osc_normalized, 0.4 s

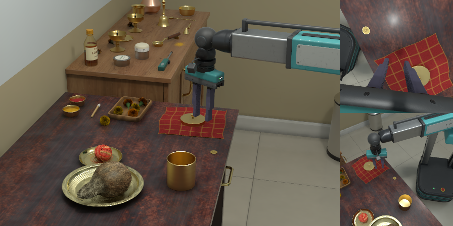R 371 -595 75, 0 0 -100, 28 -96 0, 41. Camera 1410 786 885, -50 -76 -42, -84 54 1

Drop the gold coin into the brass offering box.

[0.165, 0.509, -0.090, 0.000, 0.000, 0.000, 0.37]
